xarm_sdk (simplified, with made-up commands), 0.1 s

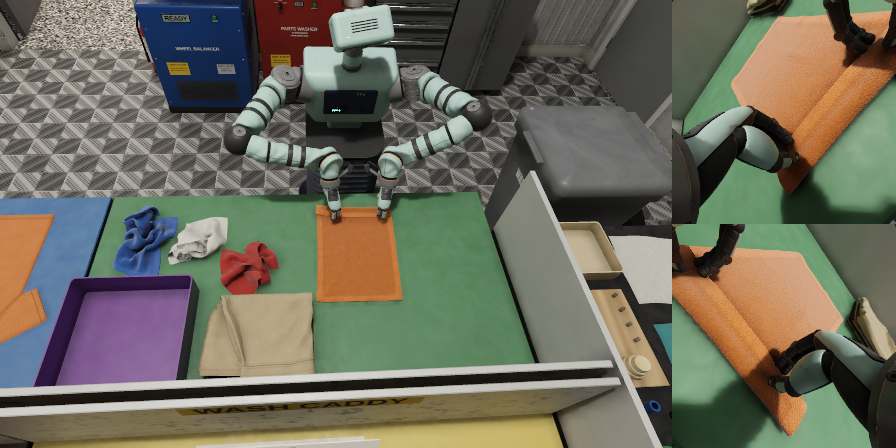R 470 -68 821, -18 -2 -98, 98 13 -18, 12, tips 13 28 104, 18 54 105, 3 53 105. L 469 97 822, -18 2 -98, -98 11 18, 10, tips 13 -29 104, 18 -51 105, 4 -54 105. Base. Camera 1321 -165 1953, -58 7 -81, 6 100 5
right.set_servo_cartesian([470.2, -67.7, 821.4, -169.7, 0.1, 97.3])
right.set_gripper_position(130)
right.move_thumb(13.0, 28.4, 104.2)
right.move_index(17.9, 54.1, 104.8)
right.move_middle(3.4, 52.6, 105.1)
left.set_servo_cartesian([469.3, 96.5, 821.6, 169.7, 0.1, -96.7])
left.set_gripper_position(109)
left.move_thumb(12.9, -29.3, 103.9)
left.move_index(17.7, -50.8, 104.9)
left.move_middle(3.7, -53.7, 104.9)
base.move(0.0, 0.0, 0.0)

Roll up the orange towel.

right.set_servo_cartesian([467.5, -67.4, 823.1, -167.8, -0.2, 97.4])
right.set_gripper_position(235)
right.move_thumb(13.0, 21.8, 104.2)
right.move_index(17.9, 57.6, 104.8)
right.move_middle(3.4, 57.6, 105.1)
left.set_servo_cartesian([466.6, 96.3, 822.9, 167.5, -0.1, -96.7])
left.set_gripper_position(236)
left.move_thumb(12.9, -21.6, 104.0)
left.move_index(17.8, -57.5, 104.9)
left.move_middle(3.7, -57.6, 104.9)
base.move(-0.1, -0.1, 0.0)
